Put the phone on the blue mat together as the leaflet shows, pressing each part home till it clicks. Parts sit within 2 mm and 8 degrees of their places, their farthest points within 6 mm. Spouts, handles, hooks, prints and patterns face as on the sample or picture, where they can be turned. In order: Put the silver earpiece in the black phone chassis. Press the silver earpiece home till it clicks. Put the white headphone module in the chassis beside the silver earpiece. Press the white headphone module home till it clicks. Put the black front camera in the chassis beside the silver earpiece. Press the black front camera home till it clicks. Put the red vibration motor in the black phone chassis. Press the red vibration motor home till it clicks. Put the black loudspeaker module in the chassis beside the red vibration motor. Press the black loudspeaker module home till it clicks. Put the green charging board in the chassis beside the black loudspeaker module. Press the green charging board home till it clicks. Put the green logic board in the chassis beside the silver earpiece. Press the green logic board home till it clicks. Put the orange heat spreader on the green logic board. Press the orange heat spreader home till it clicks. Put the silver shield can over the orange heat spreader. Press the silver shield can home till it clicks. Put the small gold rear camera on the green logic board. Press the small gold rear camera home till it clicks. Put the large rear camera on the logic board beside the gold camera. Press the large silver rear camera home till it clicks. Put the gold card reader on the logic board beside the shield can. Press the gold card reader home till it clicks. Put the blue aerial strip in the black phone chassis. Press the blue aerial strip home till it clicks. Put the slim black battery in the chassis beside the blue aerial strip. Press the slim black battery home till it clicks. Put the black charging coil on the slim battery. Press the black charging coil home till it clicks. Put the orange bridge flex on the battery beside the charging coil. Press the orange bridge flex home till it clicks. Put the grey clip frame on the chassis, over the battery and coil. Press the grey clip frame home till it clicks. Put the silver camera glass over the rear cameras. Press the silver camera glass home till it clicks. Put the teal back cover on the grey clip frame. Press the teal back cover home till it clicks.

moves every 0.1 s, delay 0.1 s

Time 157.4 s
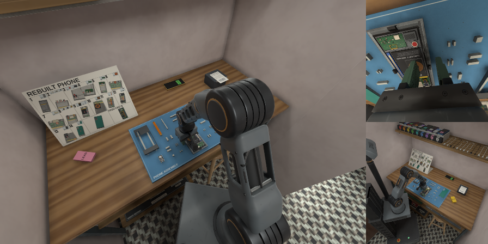C552 R501667347501600501415501448038e524552299 E510553

R501515499
R501516499
hold
R501513499
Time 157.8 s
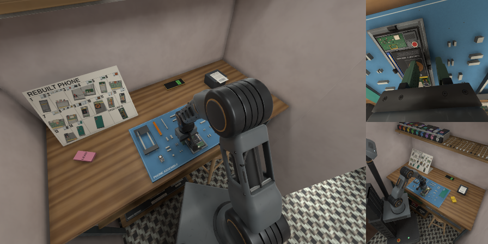C552 R501667348502600502415503448038e523552299 E510553

R500506499
R500501500
R500500500
hold
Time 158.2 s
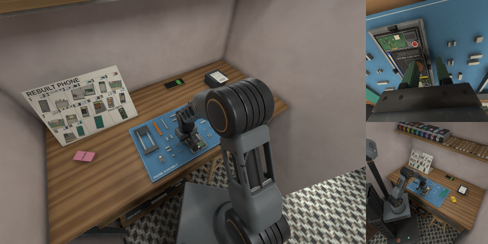C552 R501667347501600500415501448038e524551298 E510553

hold
R500495500500500500486
R499490501
R494487503
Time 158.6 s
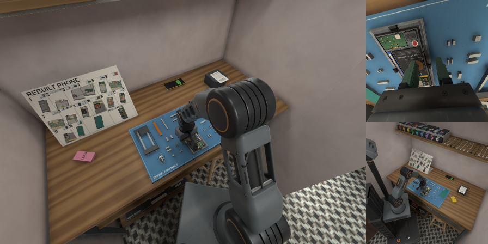C552 R501665347501600500415501448033e524551297 E510553

R486488507
R474490513
R465492518
R461494520
